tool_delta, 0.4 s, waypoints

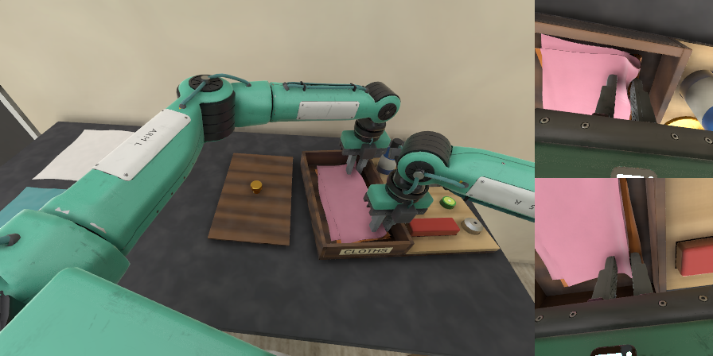R 259 478 307, -2 100 0, 100 2 4, 18. L 247 480 497, 1 100 1, 100 -1 3, 18. Base. Head 20 46. Camera 516, 0 72 69, 100 0 0

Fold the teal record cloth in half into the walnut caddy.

R500500495500499501500 L501500495501500501500 B500500500
